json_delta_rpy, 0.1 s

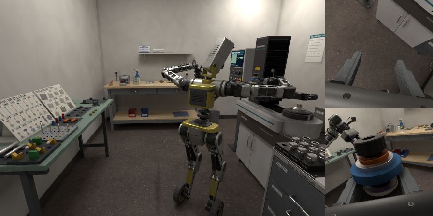R 452 -233 313, 11 99 0, 99 -11 0, 51. L 381 212 264, 54 -20 -82, -35 -94 0, 58. Base. Camera -1253 -594 501, 74 61 -27, 63 -77 0

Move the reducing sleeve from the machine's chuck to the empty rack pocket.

{"right": {"grip": 0.37}, "base": {"forward": 6.6, "left": 0.1, "turn_left": -1.2}}
